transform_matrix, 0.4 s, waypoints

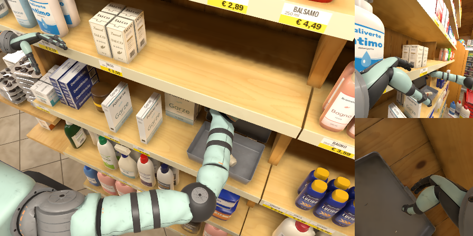R 674 -479 215, 59 -21 -78, 80 -1 60, 43, tips 13 12 104, 18 67 105, 4 68 105. L 363 42 424, -20 -87 -45, -83 39 -39, 81, tips 13 10 103, 18 -89 104, 3 -89 105. Camera -47 -558 948, 56 27 -79, 44 -90 0
right matrix: 0.136 0.799 0.585 0.674 0.978 -0.013 -0.209 -0.479 -0.159 0.601 -0.783 0.215; gripper: 0.043; thumb: 0.013 0.012 0.104; index: 0.018 0.067 0.105; middle: 0.004 0.068 0.105
left matrix: -0.521 -0.831 -0.195 0.363 -0.299 0.392 -0.870 0.042 0.800 -0.395 -0.452 0.424; gripper: 0.081; thumb: 0.013 0.010 0.103; index: 0.018 -0.089 0.104; middle: 0.003 -0.089 0.105

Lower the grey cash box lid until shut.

right matrix: 0.138 0.806 0.576 0.685 0.977 -0.016 -0.213 -0.479 -0.162 0.592 -0.789 0.185; gripper: 0.045; thumb: 0.013 0.011 0.104; index: 0.018 0.068 0.105; middle: 0.003 0.068 0.105
left matrix: -0.522 -0.830 -0.196 0.364 -0.297 0.392 -0.871 0.042 0.800 -0.396 -0.451 0.424
